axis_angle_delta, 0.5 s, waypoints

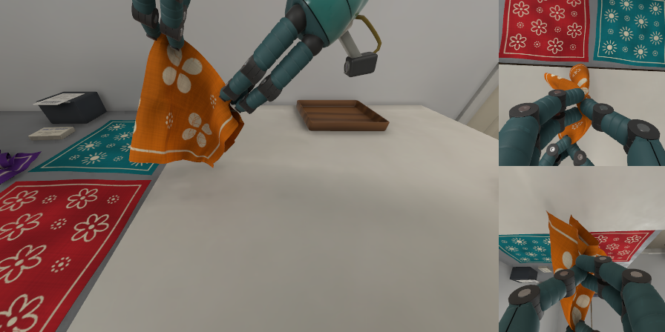R 415 14 970, 3 70 -71, -100 1 -4, 0, tips 0 -3 143, 12 2 144, -12 5 145. L 425 84 1035, 9 41 -91, 100 -2 9, 0, tips 0 7 143, 12 -6 145, -12 -7 145. Base. Head 0 38. Camera 194 0 1035, 79 0 -61, 0 -100 0

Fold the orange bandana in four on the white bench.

right position: 0.0 1.7 -0.4; rotation: 0.99 0.11 0.08 15.1; thumb: 0.0 0.8 -0.4; index: 0.0 -0.5 -0.2; middle: 0.0 -0.8 -0.4
left position: 0.0 -0.2 1.1; rotation: 1.00 0.05 0.04 9.3; thumb: 0.0 -0.8 -0.4; index: 0.0 0.7 -0.3; middle: 0.0 0.7 -0.3
base: -0.1 -0.1 0.0
head: 0.0 -0.8
